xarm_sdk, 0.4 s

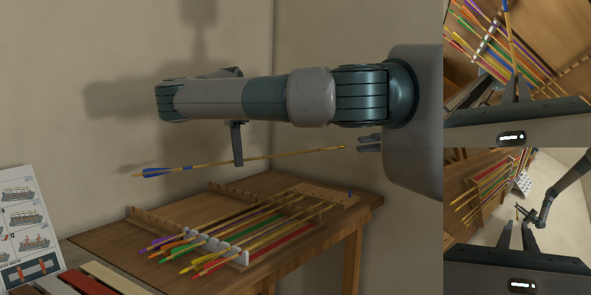R 523 -162 255, 25 96 -10, -32 18 93, 25. L 621 226 209, -17 -5 -98, 95 -26 -16, 7. Base. Camera -620 803 581, 90 -38 -23, -39 -92 0
right.set_servo_cartesian([522.8, -162.3, 254.8, 96.0, 20.7, 167.9])
right.set_gripper_position(163)
left.set_servo_cartesian([621.2, 226.2, 209.2, -171.0, 5.4, 75.7])
left.set_gripper_position(50)
base.move(0.0, 0.0, 0.0)

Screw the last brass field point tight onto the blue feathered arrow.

right.set_servo_cartesian([535.1, -116.6, 251.6, 96.0, 20.7, 167.8])
left.set_servo_cartesian([621.1, 226.3, 209.3, -171.0, 5.4, 75.7])
left.set_gripper_position(3)
base.move(0.0, -0.1, 0.0)
